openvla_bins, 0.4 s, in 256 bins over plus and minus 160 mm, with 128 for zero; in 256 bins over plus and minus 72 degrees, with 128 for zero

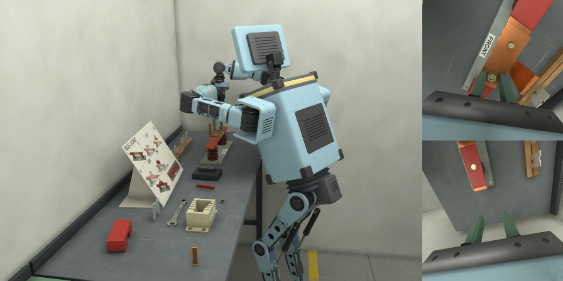R 53 -244 2412, 2 96 29, -98 -4 21, 38. L 39 -70 2231, 3 95 30, -100 5 -5, 28. Base. Camera 724, -4 -96 -29

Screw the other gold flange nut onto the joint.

128 128 128 128 128 128 89 128 120 124 128 128 128 65 128 128 128
